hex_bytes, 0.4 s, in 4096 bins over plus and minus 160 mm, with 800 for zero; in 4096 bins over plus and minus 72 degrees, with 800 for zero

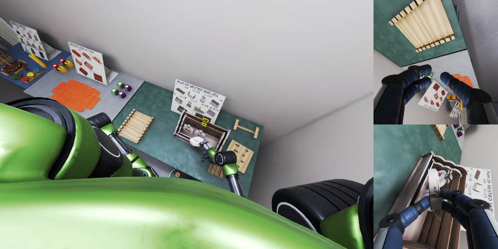R 104 819 225, -45 56 70, -8 -80 59, 12, tips 0 -15 144, 12 15 146, -12 14 147. L -501 704 326, -19 84 51, -86 11 -50, 14, tips 0 16 145, 12 -16 147, -12 -15 147. Base. Camera 1021, 0 91 42, 100 0 0

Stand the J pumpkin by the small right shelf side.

6CB86A7E581294C4F8FF98007EC8148007F17FC800800800800800800800800800E27800800800800800800800800800800800800
